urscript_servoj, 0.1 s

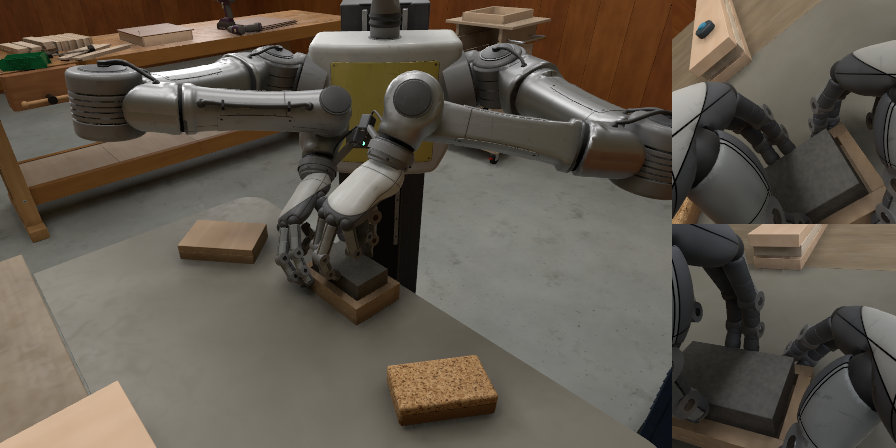R joints 88 50 -76 140 -134 103 -17, 502 -83 24, 43 43 -79, 71 -71 0, 79, tips 11 3 134, 25 99 136, 7 99 135, -11 46 60. L joints 79 41 -64 129 59 -77 60, 535 -50 60, 0 0 -100, -72 70 0, 52, tips 13 -16 134, 26 -84 135, 7 -84 135, -11 -47 60. Torso joints 620. Camera 1089 -10 455, -85 -9 -52, -8 100 -3
servoj([1.5396, 0.8737, -1.3325, 2.4374, -2.3316, 1.7965, -0.3024]) # right
rq_move(60) # right
set_thumb([0.011, 0.003, 0.134]) # right
set_index([0.025, 0.099, 0.136]) # right
set_middle([0.007, 0.099, 0.135]) # right
set_ring([-0.011, 0.046, 0.060]) # right
servoj([1.3751, 0.7113, -1.1116, 2.2454, 1.0350, -1.3485, 1.0502]) # left
rq_move(127) # left
set_thumb([0.013, -0.016, 0.134]) # left
set_index([0.026, -0.084, 0.135]) # left
set_middle([0.007, -0.084, 0.135]) # left
set_ring([-0.011, -0.047, 0.060]) # left
set_torso([0.620])

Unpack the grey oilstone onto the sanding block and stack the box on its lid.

servoj([1.5396, 0.8723, -1.3336, 2.4381, -2.3331, 1.7983, -0.3018]) # right
rq_move(96) # right
set_thumb([0.011, 0.034, 0.132]) # right
set_index([0.024, 0.085, 0.136]) # right
set_middle([0.006, 0.083, 0.133]) # right
set_ring([-0.011, 0.045, 0.061]) # right
servoj([1.4316, 0.7266, -1.0679, 2.2173, 1.1061, -1.3900, 1.0769]) # left
rq_move(163) # left
set_thumb([0.015, -0.046, 0.127]) # left
set_index([0.025, -0.070, 0.133]) # left
set_middle([0.006, -0.070, 0.132]) # left
